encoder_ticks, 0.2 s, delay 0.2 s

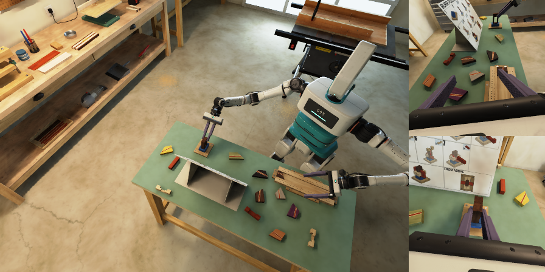R joints 36 39 -3 72 -116 68 -37, 667 -402 92, 68 34 -65, 46 -89 0, 23. L joints 98 92 -110 129 -76 30 -26, 442 227 158, 52 -62 -59, -76 -64 0, 118. Torso joints 388. Base. Camera 1267 309 1349, -38 -47 -80, -80 60 3
2454,2488,2009,2864,727,2823,1625,23,3168,3092,799,3512,1178,2384,1758,118,388,0,0,2048

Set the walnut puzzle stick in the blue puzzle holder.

2451,2488,2011,2863,729,2821,1621,46,3168,3091,799,3512,1178,2384,1759,118,388,0,0,2048
